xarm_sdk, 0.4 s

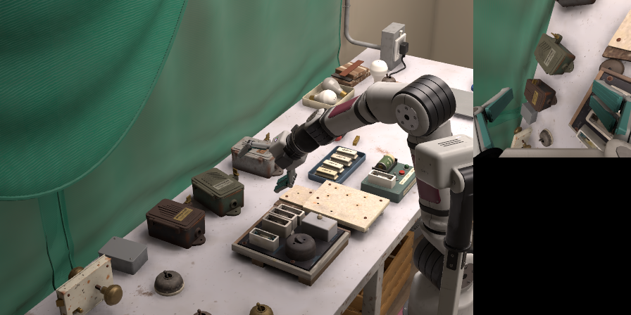R 860 -57 172, 72 5 -70, -65 -32 -69, 120. Camera -75 1382 1236, 49 -70 -51, -83 -56 -3
arm.set_servo_cartesian([859.8, -56.6, 172.0, -135.3, -11.6, -74.8])
arm.set_gripper_position(849)

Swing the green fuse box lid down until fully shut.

finish()
